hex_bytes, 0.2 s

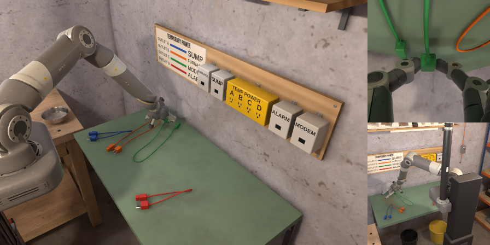R -102 829 1246, 26 78 56, -89 -3 45, 18, tips 0 -23 175, 30 114 166, 0 18 177, -30 113 166. Camera 887, 0 57 83, 100 1 0

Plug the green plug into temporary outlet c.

78573560D8DB8877C6FA88007E080C8007DF81280082881A8007DC814
